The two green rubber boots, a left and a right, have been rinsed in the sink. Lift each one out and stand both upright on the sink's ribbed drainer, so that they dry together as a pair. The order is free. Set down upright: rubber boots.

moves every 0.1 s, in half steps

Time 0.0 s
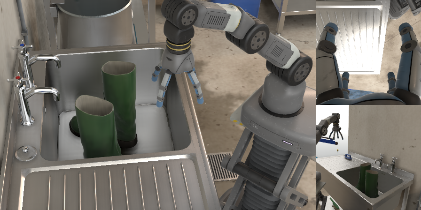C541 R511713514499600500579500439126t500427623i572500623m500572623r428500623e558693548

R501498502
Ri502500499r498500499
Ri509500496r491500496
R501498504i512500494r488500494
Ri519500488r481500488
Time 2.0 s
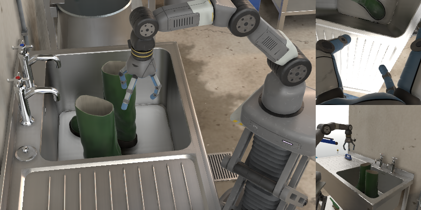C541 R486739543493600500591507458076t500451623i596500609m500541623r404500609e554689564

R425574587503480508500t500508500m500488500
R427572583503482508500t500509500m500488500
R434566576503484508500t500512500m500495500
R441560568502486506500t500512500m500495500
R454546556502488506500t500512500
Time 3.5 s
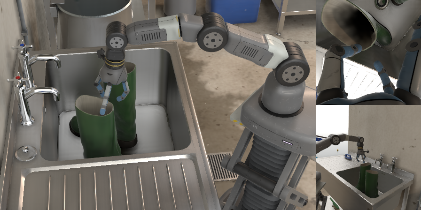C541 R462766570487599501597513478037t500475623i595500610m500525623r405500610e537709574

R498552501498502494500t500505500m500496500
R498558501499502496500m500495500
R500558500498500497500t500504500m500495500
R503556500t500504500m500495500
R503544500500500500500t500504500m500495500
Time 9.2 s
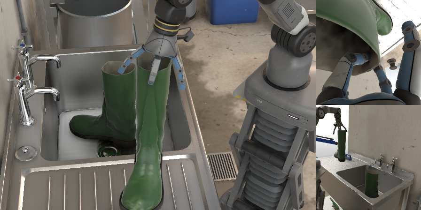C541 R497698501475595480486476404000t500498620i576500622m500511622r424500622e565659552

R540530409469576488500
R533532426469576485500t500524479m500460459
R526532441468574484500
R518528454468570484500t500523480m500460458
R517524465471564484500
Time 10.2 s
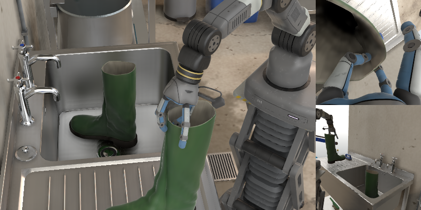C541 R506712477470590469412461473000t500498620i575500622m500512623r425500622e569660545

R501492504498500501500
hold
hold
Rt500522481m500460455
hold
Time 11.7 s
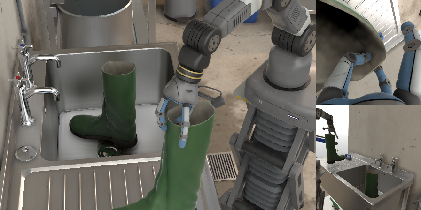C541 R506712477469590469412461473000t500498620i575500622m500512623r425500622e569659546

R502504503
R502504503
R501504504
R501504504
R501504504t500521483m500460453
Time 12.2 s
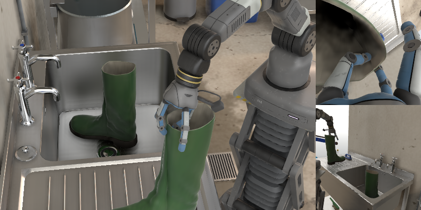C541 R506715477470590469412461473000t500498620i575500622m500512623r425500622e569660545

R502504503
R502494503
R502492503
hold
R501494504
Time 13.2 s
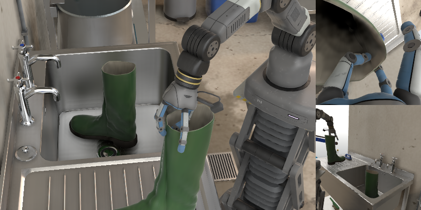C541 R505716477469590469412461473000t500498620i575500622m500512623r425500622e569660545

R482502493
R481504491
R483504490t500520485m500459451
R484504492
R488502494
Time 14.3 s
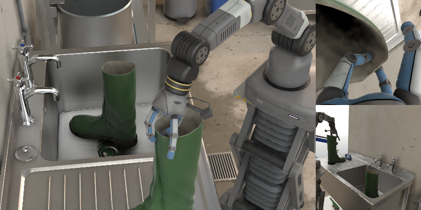C541 R499717473469590469412461473001t500499620i575500622m500513623r425500622e564666541

R497504500t500497500m500502500
Rt500495500m500503499
Rt500483502i507500497m500509498r493500497
Rt500481503i511500494m500512498r489500494
R501488504t500484503i515500492m500511499r485500492
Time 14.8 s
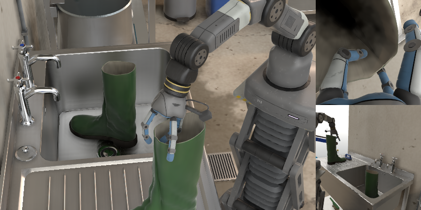C541 R499718473469590469412461473025t500484621i580500619m500522623r420500619e563667540

R501474504500500497500t500491502i513500491m500504500r487500491
R498460507i510500493m500499501r490500493
R495450514502502499500t500498500
R492444526503504498500m500498500
R487442539502506496500i503500497r497500497
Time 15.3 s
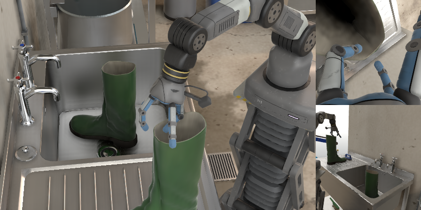C541 R498709475470591470411462474037t500475623i594500611m500526624r406500611e562668540

R482450553502506496500
R479460565505508496500i502500498r498500498
R476474579505510496500i502500498r498500498
R473486592505512496500
R470500601506514498500
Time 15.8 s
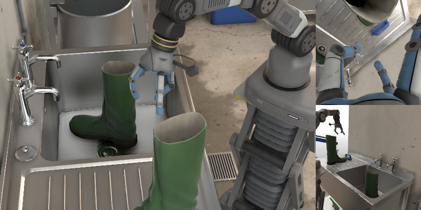C541 R492699494472593476408467480037t500475623i594500611m500525623r406500611e560664548

R469512607506514498500
R468522612504514499500r498500498
R468530618506516501500i502500498
R468538622507518500500
R467544624508518501500r498500498
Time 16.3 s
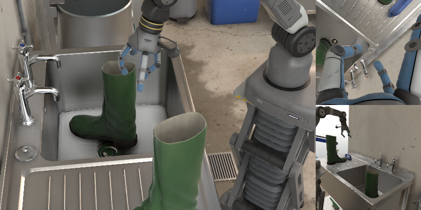C541 R484705521470594484406468491037t500475623i593500611m500525623r407500612e562657561

R467548624507518502500i502500498
R467552624505518504500
R468556622506518505500r498500498
R470560621506518505500i502500498r496500496
R470562621506520505500
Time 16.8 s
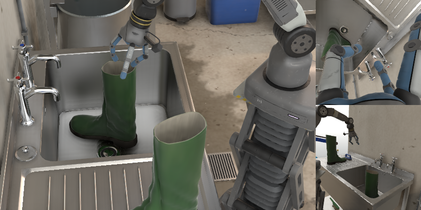C541 R474721557465594495406465506037t500475623i592500612m500525623r408500613e560656571

R469562620506518505500i502500498
R470564619505518506500
R469564617505518506500
R471564616505516506500
R471564613506516508500
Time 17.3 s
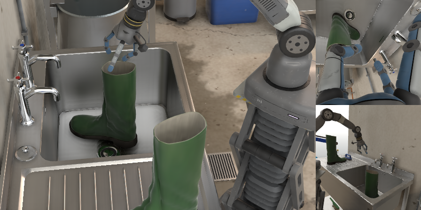C541 R467737586461592505410461518037t500475623i590500614m500525623r408500612e552663581

R472562607504514509500
R474560603503512508500
R477556597503512508500
R478550585503512508500
R482544573502510506500
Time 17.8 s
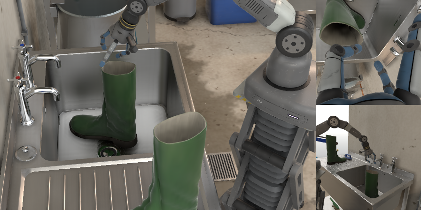C541 R459755616456589513416454529037t500475623i590500614m500525623r408500612e543675593

R485536563504506505500
R490528550502506503500
R493520535
R497510520500502503500
R499502508
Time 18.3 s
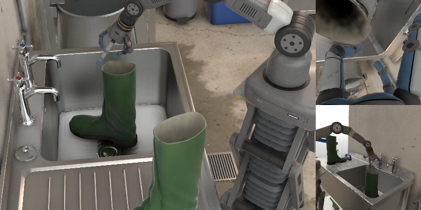C541 R455763628454587516418452532037t500475623i590500614m500525623r408500612e540684599

hold
hold
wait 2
R502498499
R502498496
hold
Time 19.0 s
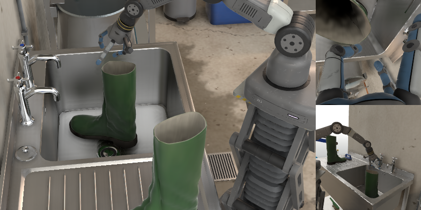C541 R455763628454587516419451532037t500475623i590500614m500525623r408500612e540684599

R503498498
hold
hold
R498508501500502500500
R492520503499502498500
R488538504498502497500
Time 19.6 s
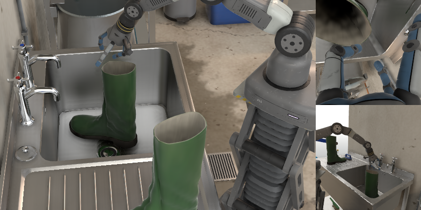C541 R455765628454588516419452533037t500475623i590500614m500525623r408500612e539686599

R485550506498504497500t500505500i506500495m500495500
R485560506497504500500
R486564505497502500500m500495500
R492562503499502498500t500505500m500495500
R498556501m500495500
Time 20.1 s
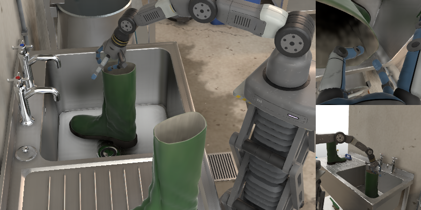C541 R451781629457589515418454536026t500481623i596500609m500520623r408500612e534703600

R503542500t500505500m500495500
R503526500t500505500m500495500
R503512500t500505500m500499500
Rt500505500m500500499
Rt500505500
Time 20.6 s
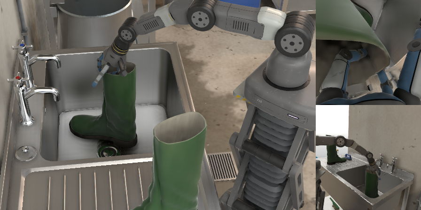C541 R451788629457589515419454536016t500488623i596500609m500518624r408500612e534709601

Rt500505500
Rt500505500
Rt500505500
Rt500502499m500498499
Rt500507495i499500501m500486493r497500497
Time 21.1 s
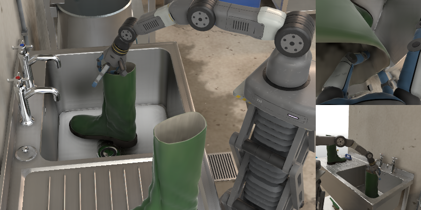C541 R451788629457589515419454536010t500495623i596500609m500519624r408500612e534709601

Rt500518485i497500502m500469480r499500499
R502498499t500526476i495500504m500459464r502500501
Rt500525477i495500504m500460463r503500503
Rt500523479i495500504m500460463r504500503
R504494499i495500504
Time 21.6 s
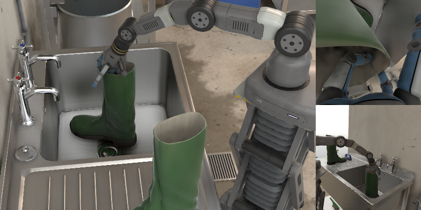C541 R450788629457589515418455536003t500499619i591500613m500515622r412500615e534709600

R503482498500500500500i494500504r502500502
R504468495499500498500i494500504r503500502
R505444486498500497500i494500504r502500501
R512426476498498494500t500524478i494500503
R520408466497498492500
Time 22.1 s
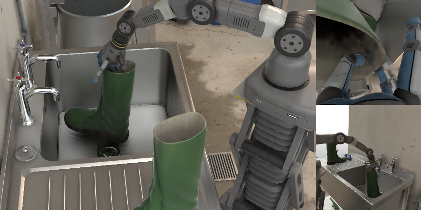C541 R452780626461591513416459536000t500500619i582500619m500513622r418500619e534701599

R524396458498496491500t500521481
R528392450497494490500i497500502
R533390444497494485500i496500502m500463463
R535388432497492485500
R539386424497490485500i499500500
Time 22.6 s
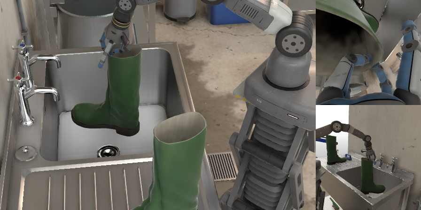C541 R459753612470595509411469533000t500500618i576500622m500513622r419500620e540680592

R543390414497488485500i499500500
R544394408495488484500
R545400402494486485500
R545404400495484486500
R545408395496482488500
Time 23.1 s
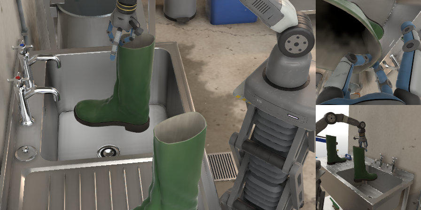C541 R469730590482598503405481524000t500500619i575500622m500512622r419500620e548667581

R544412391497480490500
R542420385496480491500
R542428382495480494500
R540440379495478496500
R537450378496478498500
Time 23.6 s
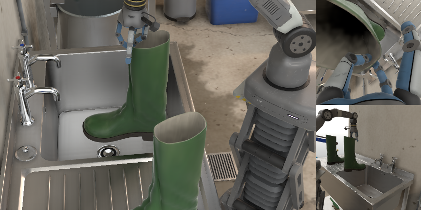C541 R481709556490599497401490504000t500500619i575500622m500512621r419500620e553662570

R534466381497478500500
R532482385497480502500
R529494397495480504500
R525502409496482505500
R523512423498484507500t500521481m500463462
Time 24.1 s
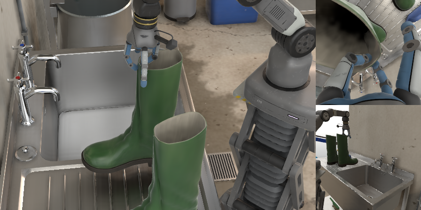C541 R488706526489599493402488486000t500500619i575500622m500512621r419500620e555663558

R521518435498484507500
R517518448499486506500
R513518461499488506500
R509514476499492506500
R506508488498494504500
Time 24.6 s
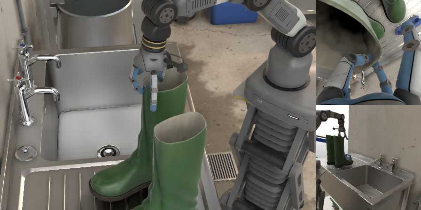C541 R491713512484598491405483475000t500500619i575500622m500512621r419500620e558663553

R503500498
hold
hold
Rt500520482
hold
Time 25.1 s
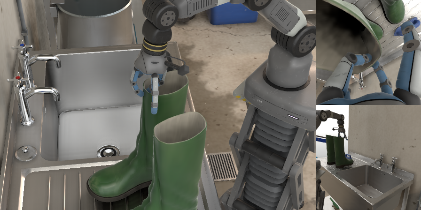C541 R492714511484598491405482473000t500500619i575500622m500512621r419500620e559663553

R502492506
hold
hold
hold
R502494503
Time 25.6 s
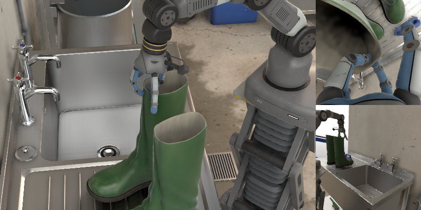C541 R491714512484598490405482474000t500500619i575500622m500512621r419500620e559663553

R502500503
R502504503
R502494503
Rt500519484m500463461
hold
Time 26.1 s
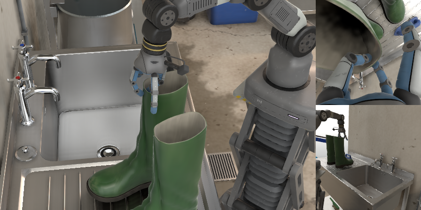C541 R491714512484598490405482474000t500500619i575500622m500512621r419500620e558663553

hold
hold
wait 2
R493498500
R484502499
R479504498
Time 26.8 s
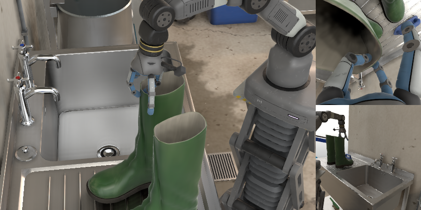C541 R489715511484598490405482474000t500500619i575500622m500512621r419500620e557665552

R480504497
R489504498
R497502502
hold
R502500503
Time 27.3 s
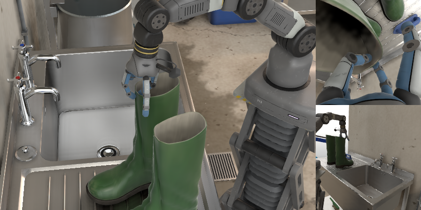C541 R486715511484598490405482474000t500500619i575500622m500512621r419500620e554668551

R501502502t500515489m500468472r497500498
R498502501t500505497m500487493r499500499
R497504502t500499500m500501500r499500500
R497504502t500497500m500503500r499500500
Rt500495500m500504500
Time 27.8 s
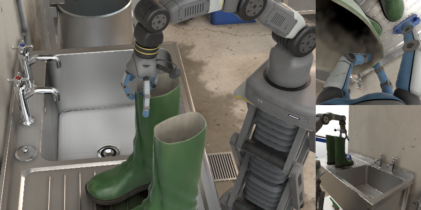C541 R486716510484598490405482474004t500497619i575500622m500515622r419500620e553669551

Rt500478502i510500495m500514500r493500495
R498496504t500474503i512500494m500512501r491500494
R502474503t500481503i512500493m500507501r487500491
R506450505497500502500i511500492m500504501r490500493
R514430509t500490501i510500493m500511501r495500496
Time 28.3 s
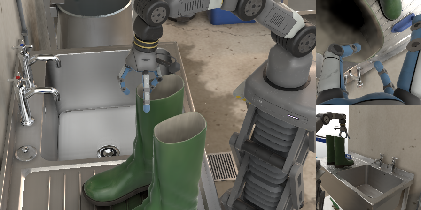C541 R486711511483598490405481474040t500473623i588500615m500526623r410500614e553669551

R525418517498500504500r496500497
R534416522i504500496r495500496
R539420526i502500498
R542432526502500499500
R542446526
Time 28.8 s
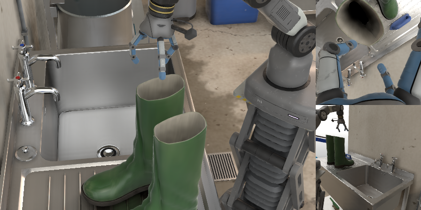C541 R496690517482598489406479474058t500464623i596500609m500536623r405500610e559662554

R537460523502500496500
R529472519
R517486513
hold
R500498503
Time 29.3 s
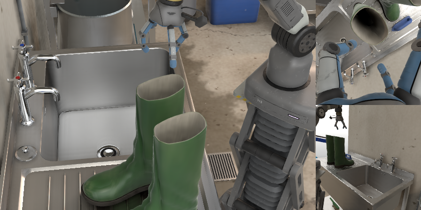C541 R501685519483598490405481474058t500464623i596500608m500536623r405500610e563657557

hold
hold
hold
hold
hold
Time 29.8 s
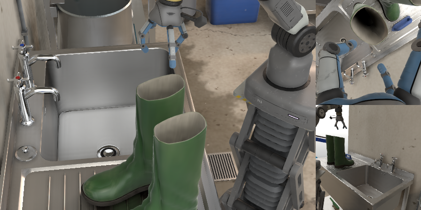C541 R501685519483598490405481474058t500464623i596500608m500536623r405500610e563658557

hold
hold
hold
hold
hold
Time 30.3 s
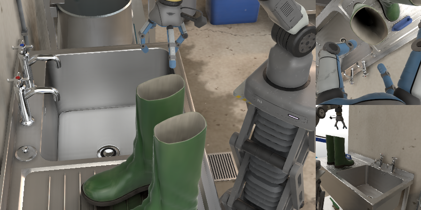C541 R501685519483598490405481474058t500464623i596500608m500536623r405500610e563658557

done
